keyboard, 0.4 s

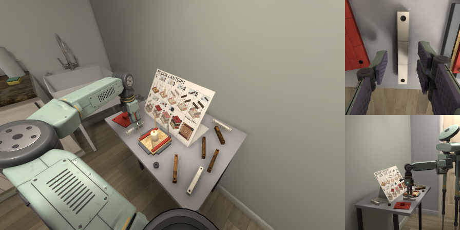R -214 460 498, 0 100 0, 75 0 -67, 40. Base. Head 9 39. Camera 1339, 0 63 77, 100 0 0

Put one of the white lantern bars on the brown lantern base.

> f30 x15
